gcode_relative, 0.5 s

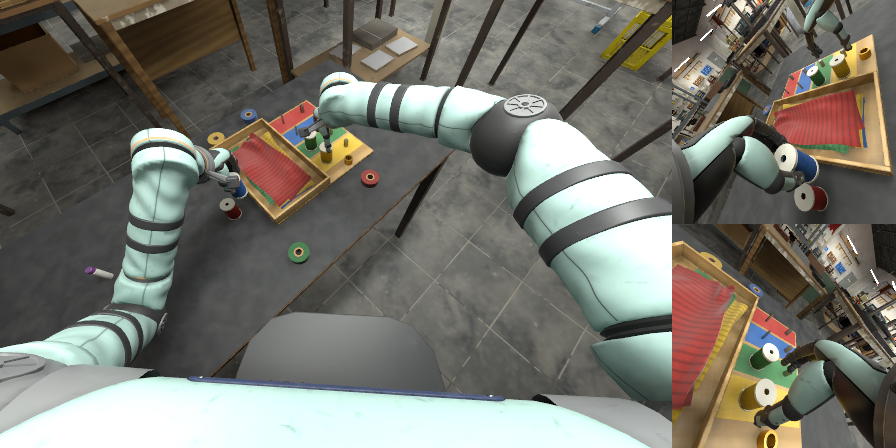R 633 68 101, 0 0 -100, 93 36 0, 66, tips 12 0 105, 18 79 106, 3 78 105. L 460 257 134, -1 0 -100, -100 -8 1, 29, tips 12 -17 104, 17 -59 105, 3 -59 105. Base. Camera 142 6 582, 44 3 -90, 5 -100 -1

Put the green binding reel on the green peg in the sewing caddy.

T1 G91 G1 X-79.2 Y12.1 Z21.6 A0.0 B-0.2 C4.3 S66.2
T2 G91 G1 X58.6 Y15.2 Z-1.5 A0.0 B0.0 C0.0 S14.4
